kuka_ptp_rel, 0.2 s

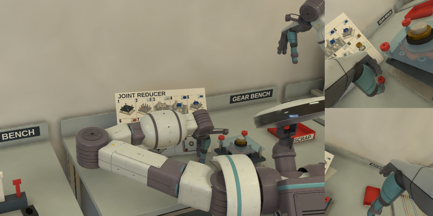R joints 149 41 -56 92 -102 113 -135, 719 -221 459, 0 0 -100, 100 0 0, 119, tips 21 -13 152, 30 130 154, 6 130 155. L joints 138 62 -93 137 62 -76 70, 623 156 37, 2 0 -100, -99 17 -2, 35, tips 22 -30 153, 34 -86 155, 9 -86 154. Torso joints 247. Base. Camera -961 575 959, 91 -14 -39, -14 -99 2

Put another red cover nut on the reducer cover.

R: PTP_REL {A1 0.14, A2 -0.03, A3 0.05, A4 0.07, A5 0.05, A6 0.12, A7 0.09}
L: PTP_REL {A1 -0.15, A2 -0.16, A3 -1.44, A4 0.16, A5 -1.48, A6 0.77, A7 0.84}
L: GRIP(25.7)
L: SET_thumb({thumb_x 0.0, thumb_y -1.5, thumb_z 0.0})
L: SET_index({index_x 0.0, index_y 3.3, index_z 0.0})
L: SET_middle({middle_x 0.0, middle_y 2.5, middle_z 0.0})
